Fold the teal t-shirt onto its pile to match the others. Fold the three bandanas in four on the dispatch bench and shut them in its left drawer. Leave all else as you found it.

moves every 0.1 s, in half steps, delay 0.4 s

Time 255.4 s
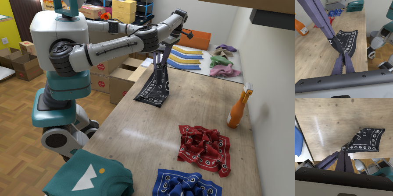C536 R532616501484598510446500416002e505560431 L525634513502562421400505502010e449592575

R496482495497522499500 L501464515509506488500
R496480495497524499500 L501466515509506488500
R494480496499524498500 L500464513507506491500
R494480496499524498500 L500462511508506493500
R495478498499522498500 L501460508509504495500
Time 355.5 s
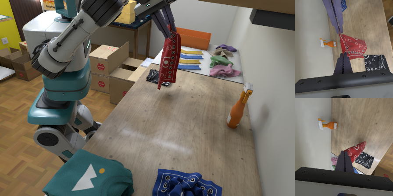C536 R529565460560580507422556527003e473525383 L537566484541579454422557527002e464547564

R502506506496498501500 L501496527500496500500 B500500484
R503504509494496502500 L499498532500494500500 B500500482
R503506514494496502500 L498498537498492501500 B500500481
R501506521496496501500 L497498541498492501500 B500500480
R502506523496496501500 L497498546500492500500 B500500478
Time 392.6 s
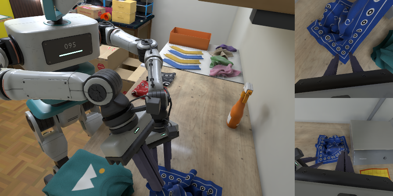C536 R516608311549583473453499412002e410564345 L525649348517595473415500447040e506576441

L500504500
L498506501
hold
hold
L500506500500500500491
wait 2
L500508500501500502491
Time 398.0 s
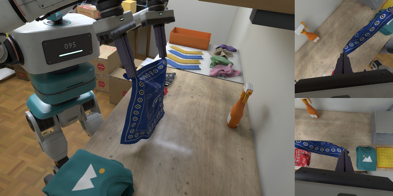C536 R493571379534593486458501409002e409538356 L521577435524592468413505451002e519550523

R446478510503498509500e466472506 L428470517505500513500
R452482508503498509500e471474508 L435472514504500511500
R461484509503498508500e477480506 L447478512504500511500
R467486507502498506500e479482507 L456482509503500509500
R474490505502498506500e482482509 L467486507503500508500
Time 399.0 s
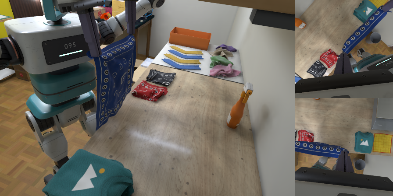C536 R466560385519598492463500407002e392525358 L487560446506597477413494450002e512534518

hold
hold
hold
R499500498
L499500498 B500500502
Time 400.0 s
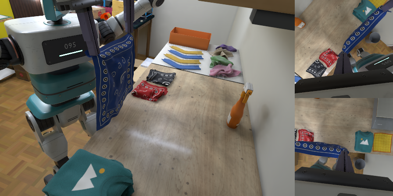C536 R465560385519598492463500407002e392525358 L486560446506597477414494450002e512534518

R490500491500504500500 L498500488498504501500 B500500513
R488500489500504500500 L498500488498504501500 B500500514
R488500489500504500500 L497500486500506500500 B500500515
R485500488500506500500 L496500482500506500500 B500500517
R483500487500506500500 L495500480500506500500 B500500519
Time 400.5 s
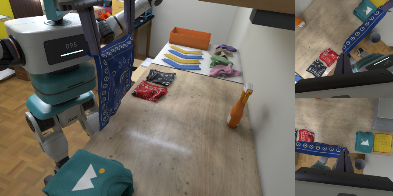C536 R466560386519598493463500407002e394525357 L486560447506597477414494449002e510534519

R482498485500506500500 L496500482500506500500 B500500520
R481498483500508500500 L497500480500508500500 B500500520
R479500482501508502500 L496500476500508500500 B500500521
R478502480499508503500 L495500474500508500500 B500500522
R478502480498508501500e476498492 L495500474500508500500 B500500523
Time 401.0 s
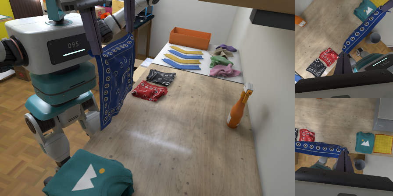C536 R467560387519598493465500406002e397525354 L486560448507597477415494448002e507533523

R476500481500508500500 L497500473498508501500 B500500524
R476498481500508500500 L495500474498508501500 B500500524
R476500479500510500500 L494500472500510500500 B500500524
R475500477500510500500 L496500472500510500500 B500500524
R473500478500510500500 L496500470500510500500 B500500524
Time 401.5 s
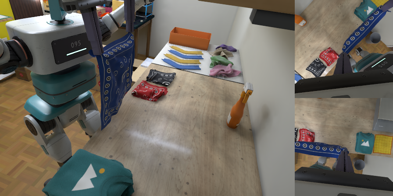C536 R468560387519598493466500406002e401526351 L486560448506597477415494448002e503531526

R475500477500510500500 L494500472500510500500 B500500524
R475500477501510502500 L494500472500510500500 B500500523
R476500479501510502500 L496500472500510500500 B500500523
R474500480500510500500 L496500472500510500500e499490479 B500500523
R474500480500508500500 L494498472498508501500 B500500522
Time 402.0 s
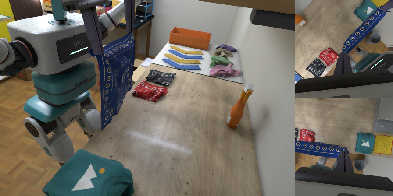C536 R468560387519598493466500406002e404527348 L487560448506597477415493448002e498530528

R476500479500508500500e473502490 L495498474497508499500 B500500520
R478500480500508500500 L495500474500508500500 B500500519
R479498482500508500500 L495500474500508500500 B500500519
R479500482498508501500 L496500476500508500500 B500500518
R480500484498508501500 L496500478500508500500 B500500516
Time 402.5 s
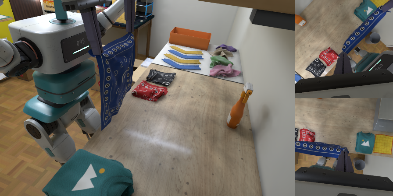C536 R467560387519598493465500406002e408529344 L486560448506597477415493448002e492528530

R481500483500508500500 L497500480500508500500 B500500514
R484500484500506500500 L497500480500506500500 B500500513
R485500486501506502500 L496500482500506500500 B500500512
R485500488501506502500 L497500484500506500500 B500500510
R488500489500504500500 L497500486 B500500508
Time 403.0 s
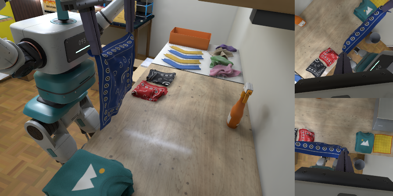C536 R467560386519598492464499407002e411530342 L486560447506597477414493449002e489527530

R488500491500504500500 L498500488500504500500 B500500506
R491500493500504500500 L499500490 B500500504
R494500494 L500500494500502500500 B500500503
R494500496500502500500 L498500494500502500500
R495500498 L499500496
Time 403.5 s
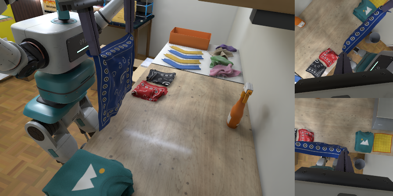C536 R466560385518598492463500407002e413532340 L486560446506597477414493450002e487527529

R497500497 L499500496500502500500
hold
hold
hold
hold
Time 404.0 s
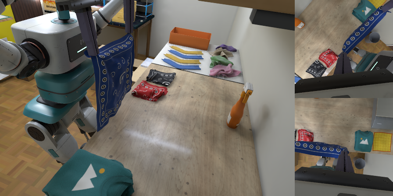C536 R465560385518598492462500408002e412532339 L486560445506597477413493451002e486526528

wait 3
R496508501 L496508501
R495516504e486500496 L495516504
R493524505500498500500e480498497 L491522505
R491528505e483504493 L489528506
R492536507500496500500e490512489 L490536508
R494544506 L492542507498498501500
R504548501499498498500 L501546502497498499500
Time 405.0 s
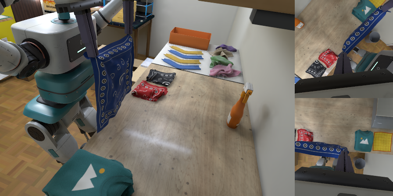C536 R464562385518598492462500408002e410532339 L485562445506597477413494451002e487527530

R518550496499498496500 L514550497499500496500
R530550489498500494500 L530550489498500494500
R540548486499500492500 L542548485497500492500
R546544486499500490500e505518490 L546546486497500491500e511516502
R547544483497500491500e506514492 L547544483496500489500e510514503
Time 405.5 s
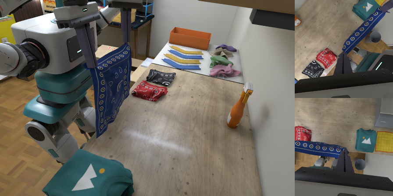C536 R463572386519598492464499407002e409536336 L483572447506597476413494450002e489531533

R547544483496500489500 L547544483496500489500
R547542483496500489500 L547544483496500489500
R549542483496500489500 L547542483496500489500
R549544483496500489500 L547544483496500489500
R547544483496500489500 L549544483496500489500
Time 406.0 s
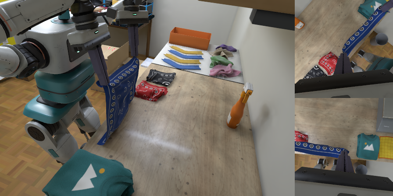C536 R473585382526596490464500407002e411541333 L494585443514596474413499451002e492536534

R547544483496500489500 L549544483496500489500
R547542483495498487500 L547544483496500489500e509518497
R547542483495498487500 L545544484496500489500e508516497
R547542483497500486500 L547542483495500487500e509518497
R548544485497500486500 L549542483495500487500
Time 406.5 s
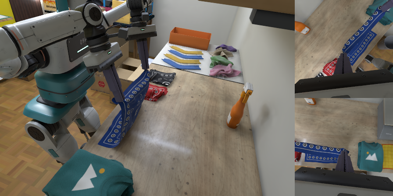C536 R487597378535593486464500407002e414547331 L507597439523593471413506451002e497542533

R548544485495500487500 L547544483495500487500
R547544483495500487500 L547544483493500487500
R547542483495500487500 L547544483493500487500
R545540484495500487500 L545542484495500487500
R542538485496500489500 L542538485495500487500
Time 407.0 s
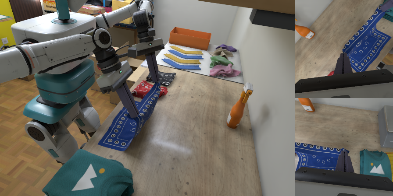C536 R501611373547587483464501407002e419554330 L522610433534588467414514450002e500549531

R536534487496500489500 L538534487496500489500
R530528489497500491500 L532528489497500491500e506512492
R526522491497500492500 L525524491497500492500
R519518493 L519516493498500494500
R513514495499500496500 L514514497499500496500
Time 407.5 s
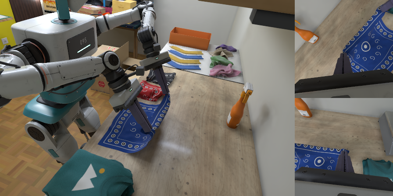C536 R513622369556580479464501407002e423560329 L534622429544582463416522450002e503556528

R508506497 L508508497
hold
L500498500
hold
hold
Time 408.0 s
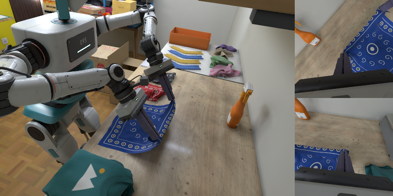C536 R519627367560577478464501407002e426562330 L539627427548579462417525449002e504558527

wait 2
R496496501501498502500 L494496502
R490490501501498504500 L489490504501500504500
R486484503502498506500 L483484506502498506500
R482480504503498509500 L479482507505498507500
R477478506504498511500 L474480509505500509500
R471476508505498513500 L467476509504500511500
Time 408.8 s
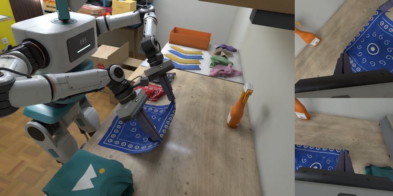C536 R519627367560577478465501406002e425562330 L539627427548579461418525449002e504558527

R465484510503498516500 L462480513505500515500
R463494511504498518500e492484501 L460490514506500517500
R462504511506500517500e494488502 L460500514506500517500
R460510514506500517500e496494499 L458508515506500517500
R460512514506500517500 L458510513506500517500
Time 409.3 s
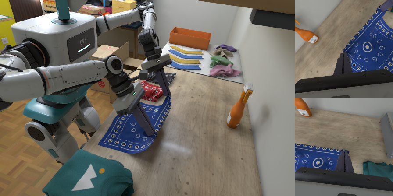C536 R513621368553583482467501406002e422559329 L533622429542583464416520449002e503555528

R458512515506500517500 L458512515506500517500
R458516515506500517500 L458516515506500517500e498496501
R460522514506500517500 L458520515507500519500
R460528514506500517500 L458524515507500519500
R458530515506500517500 L457530515506500517500
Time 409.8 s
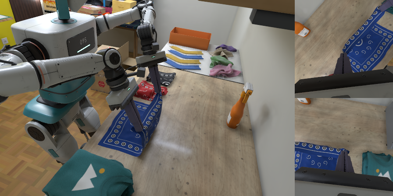C536 R502622371540591486467500406002e421557329 L521622433528591469414510450002e502554529

R457534515507500519500 L457534515506500517500
R457536515507500519500 L457534515507500519500
R458534515506500517500 L457536515507500519500
R460534514505500515500e499504498 L458534515506500517500
R460534514505500513500 L458536515505500515500
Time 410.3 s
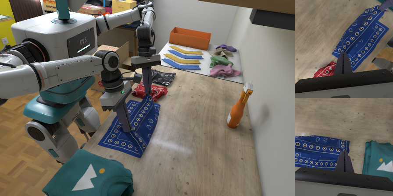C536 R491628375525596492467500406002e421558329 L510627437513596474413498450002e503555530

R462534513504500511500 L460536514505502513500
R466536512504500511500 L466536512504500511500
R472534510504500511500 L470534511503500509500
R477530508 L477530508502500506500e502508499
R483524506 L483526506501500504500
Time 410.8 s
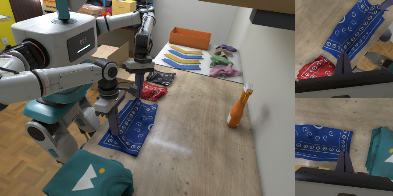C536 R480638379510599497467500406002e421561328 L498637441498598480414487450002e504561529

R491520503 L491520503
R496516501 L494516502
R498510501 L498510501
hold
hold
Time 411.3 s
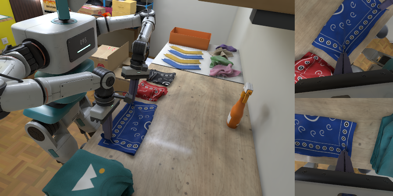C536 R473646382503600499467500406002e421564328 L491646444491598482415483450002e505564529

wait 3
R499498496501498502540 L501498504500500500540
R497496492501498502540 L503496508500500500540
R497496491500500500540 L501494510500500500540
R497496492498500501540 L501496510500500500540
R499498496498500501540 L501498504500500500529
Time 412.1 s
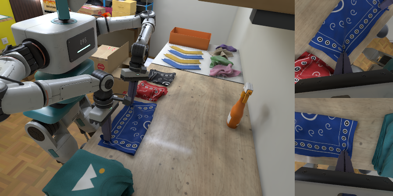C536 R472648382503600499467500406002e421565327 L490648444490598482415482450002e505566529

R500500500500500500528
R500500500
hold
hold
hold
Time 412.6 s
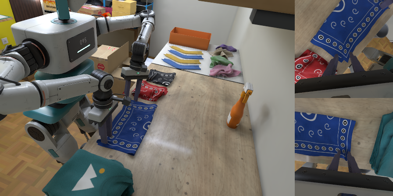C536 R471647380503600499467500406038e420565327 L491647446490598482415482450045e505565531

hold
hold
R499490498 L501488502
R499478496 L502476506497502499500
R501468497499500498500 L503464509497502497500
R504462501 L503460514497502497500
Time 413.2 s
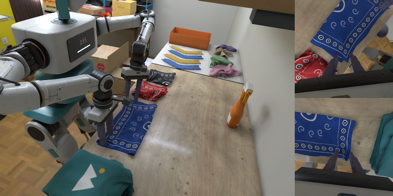C536 R471647380503600499467500406044e420565327 L491647446490598482415483450045e505565531

R515464512e514476510 L509462518492508496500
R526468527 L512468523487516494500
R541476543501500502500 L516476528483520493500
R548486553501498504500 L517482530479522495500
R552492558501498504500 L518486532479524495500
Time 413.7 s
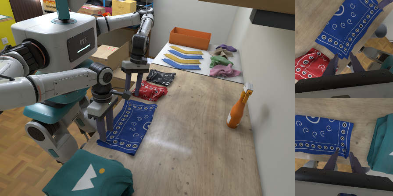C536 R472640380504600499467500405044e418563327 L491639448492598480414483452045e504563535

R553490560501498504500 L518486532478524493500e462518568
R552490558501498504500 L517486530480522492500
R552490558501500504500 L515484531480522492500
R553492560503500503500e561490559 L516484533479524495500
R555490561503498503500 L518484532479524495500
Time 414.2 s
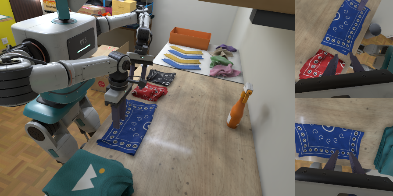C536 R485635395500600499468500405044e438557338 L496633457492592462405482476045e494567557

R555492559501498504500 L518484532478524493500
R550498559501498504500 L515486531478524493500
R548508559 L518492528480522497500
R548516559503500501500 L521498522478522499500
R546524558503500503500 L524504519477522502500
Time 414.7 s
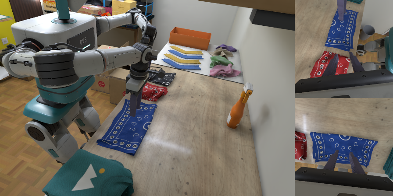C536 R500632411495600501469499405044e455555354 L501628466488584447401486501045e483573572

R546526558501500504500 L527508516475520502500
R543528557501500504500 L526510514475520502500
R540526554 L524510513478518504500
R536522547503500501500 L521508512482516502500
R530518538 L517506511484514502500
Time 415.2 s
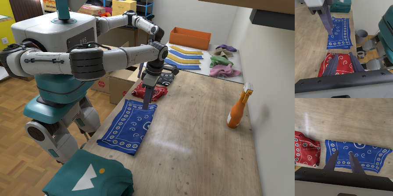C536 R512636426492600502470500405044e465559368 L506628472477573435403489521045e478577577

R521514529501500502500 L513504508488510502500
R515510520 L508504504492506501500
R508506510 L503502501
hold
hold
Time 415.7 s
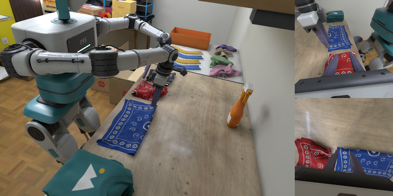C536 R521642439489599503470500405044e472567386 L512630475465559427408492537045e480582575

hold
hold
hold
R502508499
R503516501
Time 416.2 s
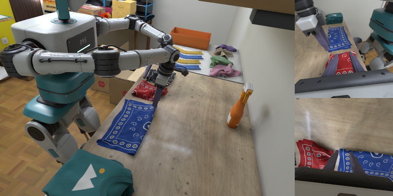C536 R522643441488599503470500405044e473569391 L512630475464557426408492539045e481583574

R501522502
R501524502
R501522502502502499500
R503518501
hold
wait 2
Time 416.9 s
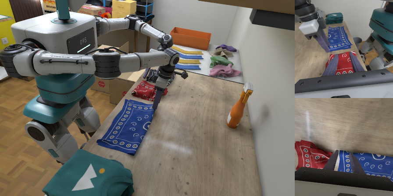C536 R523647441488599503470500405044e473571391 L512630475464557426408492539045e481583574

R500502500
R500506500
R500510500
R500510500
R500508500
R500512500
